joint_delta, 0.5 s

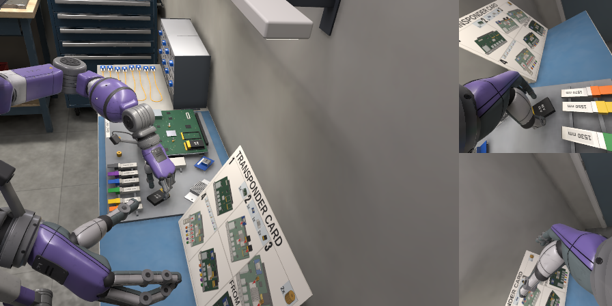R joints 38 75 41 139 -115 95 -42, 421 -356 413, 86 43 -27, 35 -89 -30, 96, tips 15 -12 123, 21 106 124, 4 106 125, -13 107 122. L joints 96 55 -82 110 79 -50 -4, 486 117 43, 0 0 -100, -53 85 1, 30, tips 15 -16 125, 15 -78 125, 6 -44 74, -10 -40 66. Torso joints 440. Base. Camera 397 -669 815, 28 74 -61, 96 -26 11

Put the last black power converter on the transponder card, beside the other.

L490496477489486528497499t500500500i499499500m500500500r500500500 B500500500
